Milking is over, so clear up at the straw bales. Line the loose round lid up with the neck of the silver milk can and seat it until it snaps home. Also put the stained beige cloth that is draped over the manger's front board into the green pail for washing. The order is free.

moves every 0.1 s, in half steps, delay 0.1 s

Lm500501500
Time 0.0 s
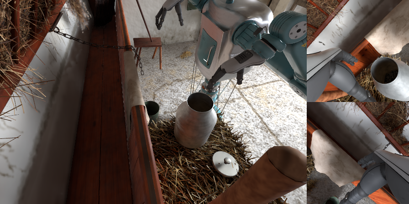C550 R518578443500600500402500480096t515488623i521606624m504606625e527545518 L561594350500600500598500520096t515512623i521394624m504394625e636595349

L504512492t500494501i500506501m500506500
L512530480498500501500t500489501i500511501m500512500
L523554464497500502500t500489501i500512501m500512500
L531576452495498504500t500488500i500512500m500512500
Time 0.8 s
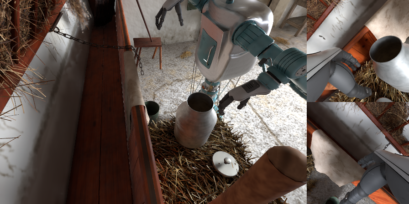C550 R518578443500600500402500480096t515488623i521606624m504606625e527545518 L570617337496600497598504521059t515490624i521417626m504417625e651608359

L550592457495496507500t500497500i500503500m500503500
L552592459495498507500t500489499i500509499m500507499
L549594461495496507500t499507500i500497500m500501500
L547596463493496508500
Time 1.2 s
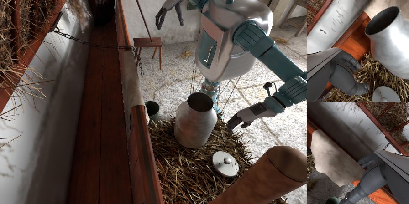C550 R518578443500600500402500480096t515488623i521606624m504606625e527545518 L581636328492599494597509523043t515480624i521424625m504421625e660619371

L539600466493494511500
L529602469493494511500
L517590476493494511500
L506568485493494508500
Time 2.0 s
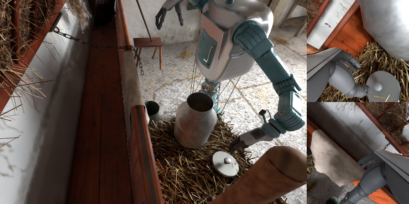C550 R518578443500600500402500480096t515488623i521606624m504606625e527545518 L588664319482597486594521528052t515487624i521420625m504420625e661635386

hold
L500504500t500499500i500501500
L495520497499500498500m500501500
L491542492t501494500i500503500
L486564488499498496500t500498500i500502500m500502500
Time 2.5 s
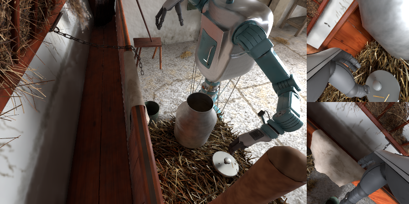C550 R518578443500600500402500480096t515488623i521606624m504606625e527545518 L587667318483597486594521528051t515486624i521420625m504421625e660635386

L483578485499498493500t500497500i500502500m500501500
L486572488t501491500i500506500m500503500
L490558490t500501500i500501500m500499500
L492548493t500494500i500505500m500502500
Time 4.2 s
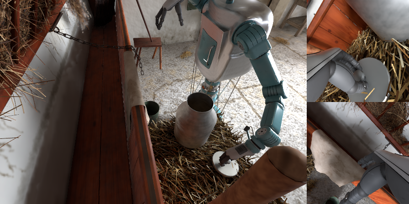C550 R518578443500600500402500480096t515488623i521606624m504606625e527545518 L583693314486598486594518529031t516477624i521432625m504430625e651643385

Lt499497500i500505500m500504500
Lt499497500i500505500m500504500
Lt500496500i500505500m500504500
Lt500496500i500505500m500504500
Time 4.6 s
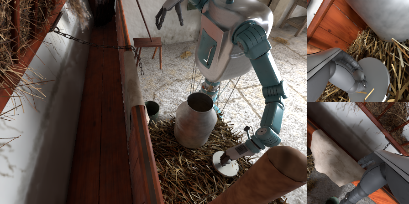C550 R518578443500600500402500480096t515488623i521606624m504606625e527545518 L583693314486598486594518529023t515474624i521437625m504435625e651643385

Lt500501500i500505500m500504500
Li500500499m500504501
Li500499500m500504501
Lm500505500
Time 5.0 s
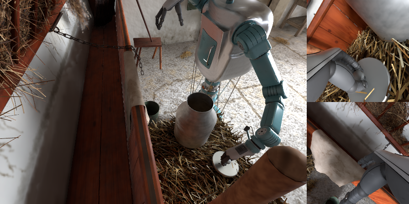C550 R518578443500600500402500480096t515488623i521606624m504606625e527545518 L583693314486598486594518529020t515475624i521440625m504440625e651643385

Lm500506499
Lm500506500
Lm500505500
Lt500498500i500502500m499500500
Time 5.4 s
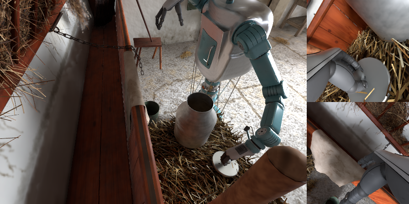C550 R518578443500600500402500480096t515488623i521606624m504606625e527545518 L583693314486598486594518529018t515475624i521439626m504446626e651643385

Lt501492499i500505499m500500499
Lt501489498i500507498m500501498
hold
Lt500490497i499507497m500504498
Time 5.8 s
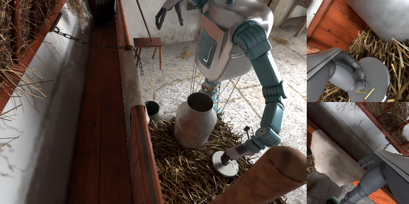C550 R518578443500600500402500480096t515488623i521606624m504606625e527545518 L583693314486598486594518529014t515472624i521441625m504446625e651643385

Lt501489497i499508497
hold
Lt501488497i500508497m501504498
Li500509497
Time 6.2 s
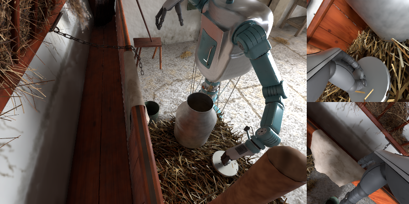C550 R518578443500600500402500480096t515488623i521606624m504606625e527545518 L583693314486598486594518529011t515471623i521442625m504447624e651643385

hold
Lt501488497m500504499
L501486502t501487497
L501462502501502504500m500505498
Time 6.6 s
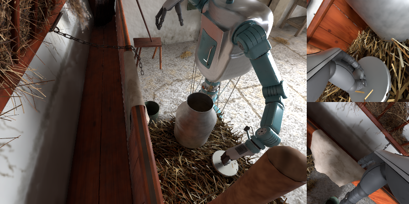C550 R518578443500600500402500480096t515488623i521606624m504606625e527545518 L583693314486598486594518529011t515471624i522442625m504447625e651643385

L500432503501502507500t502486496i499509497
L498404507i499510497
L496388511500502500500t502484495i498511496
L493384513502502499500m500505497
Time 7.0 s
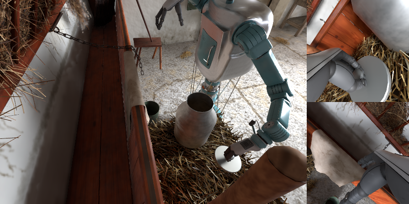C550 R518578443500600500402500480096t515488623i521606624m504606625e527545518 L582677315483597486594521528010t515470623i522443625m504448625e655639384

L491386517503504498500
L490388523503504498500m500505498
L487388528503504495500
L484388531503506495500
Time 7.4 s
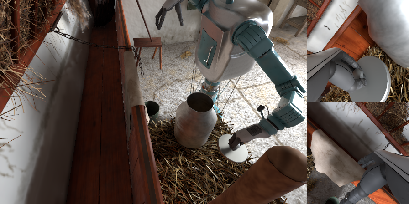C550 R518578443500600500402500480096t515488623i521606624m504606625e527545518 L581653319484598488595518526009t515469623i520442625m504449624e659631379

L481390531503508495500e498450456
L479392532505508493500
L476392537505508493500
L473394540505508493500
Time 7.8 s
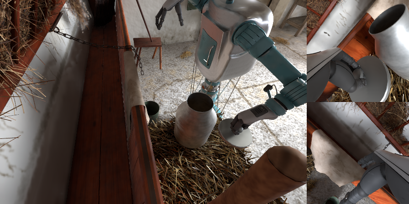C550 R518578443500600500402500480096t515488623i521606624m504606625e527545518 L577630326489599491597513521009t515469623i520442625m504449624e658621370

L463404547505510493500
L448420557507510492500
L434440568505510491500
L425462575505510491500
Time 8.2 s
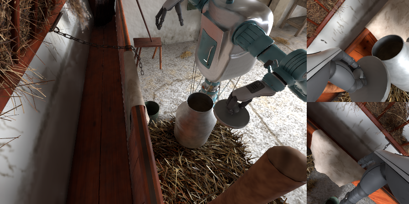C550 R518578443500600500402500480096t515488623i521606624m504606625e527545518 L568611337494600495599507515009t515469623i520442625m504449624e650611359

L420480579505508493500
L417494579505508493500e447444465
L427502569503508495500
L444506552505506496500
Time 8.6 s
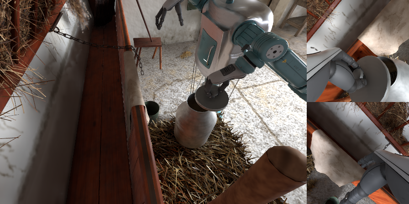C550 R518578443500600500402500480096t515488623i521606624m504606625e527545518 L552607354500600498600501509009t516469623i520442625m504449624e638599350

L465504530
L484500512t500485496
hold
hold
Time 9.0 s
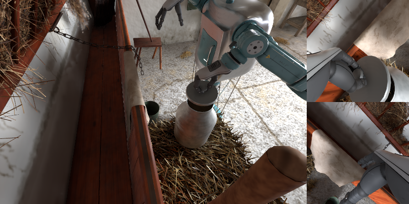C550 R518578443500600500402500480096t515488623i521606624m504606625e527545518 L546608360501600500600499508009t515469623i520442625m504449624e632594347

hold
L503512500494500502500
L504526502487500503500
L505536503484500502500
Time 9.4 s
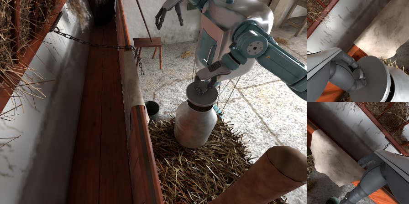C550 R518578443500600500402500480096t515488623i521606624m504606625e527545518 L546610360500600497600500507009t514469623i520442625m504449624e632594348

L505536503487500503500e516524508
L504536502e513526507
L501534502e508522507
L500530500e509512505
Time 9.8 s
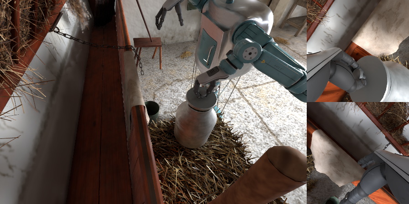C550 R518578443500600500402500480096t515488623i521606624m504606625e527545518 L547617360498599490600503508009t514469623i520442625m504449624e636599349

L500522500
L500520500
L500518500
L502524499
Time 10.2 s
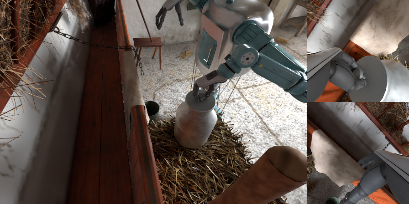C550 R518578443500600500402500480096t515488623i521606624m504606625e527545518 L547621360498599490600503507009t514469623i520443625m504448625e637600350

L502528499
L502528499t503484496
hold
hold
L500518497
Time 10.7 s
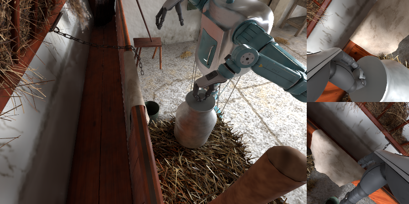C550 R518578443500600500402500480096t515488623i521606624m504606625e527545518 L547621360498599489600503508009t514469623i520443624m504448625e637601350

L500510497
L502502499
L502496499
hold
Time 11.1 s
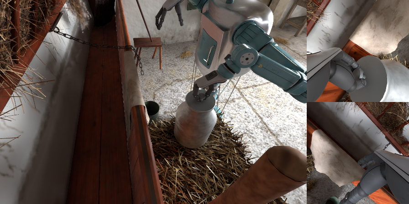C550 R518578443500600500402500480096t515488623i521606624m504606625e527545518 L547621360499600490600502507009t514469624i520442625m504448625e637601350

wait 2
Lt501492498i500506498m501502499
Lt500501500i500501500m500501500
Li500499500m500499500
Lt500502500i500499500m500499500
Lt500501500i500499500m500498500
Lt500502500i500498500m500497500
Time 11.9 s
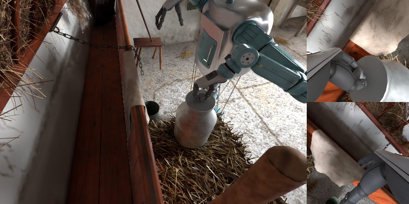C550 R518578443500600500402500480096t515488623i521606624m504606625e527545518 L547621360498599490600502507014t515471624i521439625m504446625e637601350

Lt500509500i500491500m500487500
Lt500513500i500484499m500480499
Li500487500m500481499
Lt501504500i500493500m500489500
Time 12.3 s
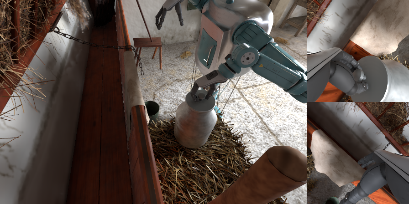C550 R518578443500600500402500480096t515488623i521606624m504606625e527545518 L547621360498599490600503507036t514481624i521428625m504431625e637601350

Lt501499500m500497500
L500500500i500501500
L500490500
L500472500
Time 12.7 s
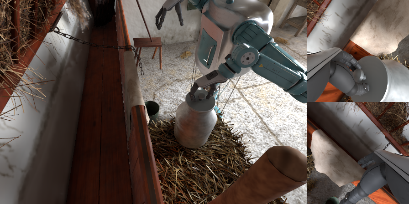C550 R518578443500600500402500480096t515488623i521606624m504606625e527545518 L547621360498599490600503507042t515482624i521425625m504424625e637601350

L501452494
L500436484497500500500
L503428465496500501500
L504424443494500502500
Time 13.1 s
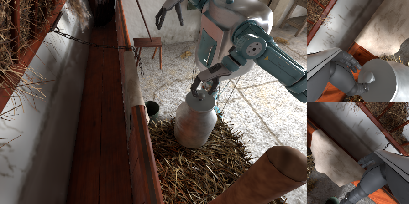C550 R518578443500600500402500480096t515488623i521606624m504606625e527545518 L547610357498599489600503507042t515481624i521425625m504424625e634598348

L506424427494498502500
L506428418492498503500
L507432413492498503500
L507436410492498503500
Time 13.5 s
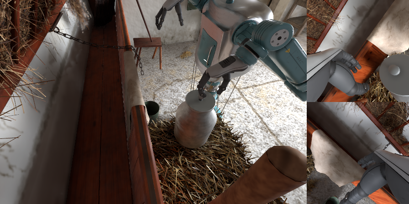C550 R518578443500600500402500480096t515488623i521606624m504606625e527545518 L548594342496599485600505508042t515481624i521425625m504424625e629594347

L506438408490498503500
L507442405490498503500
L507444405491498505500
L508446407491498505500
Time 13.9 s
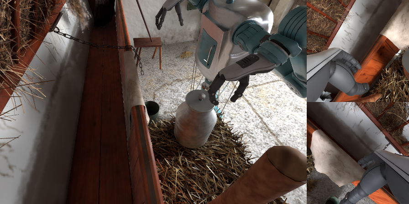C550 R518578443500600500402500480096t515488623i521606624m504606625e527545518 L549581322494598480599508509042t515481624i521425625m504424625e625588345

L505452419491498502500
L503464439493498501500
L501478463494498502500
L502492483
